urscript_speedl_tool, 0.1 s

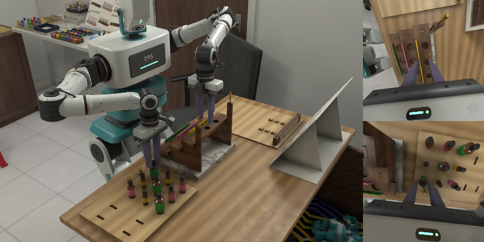R -129 829 1126, 0 100 0, -60 0 -80, 34. L 71 739 1280, 1 100 0, 80 -1 -60, 36. Base. Camera 922, -2 51 86, 100 3 0

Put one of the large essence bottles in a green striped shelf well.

speedl(in_tool([0.000, 0.000, 0.000, 0.00, 0.00, 0.00]), a=5) # right
rq_move(254) # right
speedl(in_tool([0.097, 0.159, 0.007, 0.00, 0.00, 0.00]), a=5) # left
rq_move(184) # left
set_base([0.000, 0.000, 0.00])
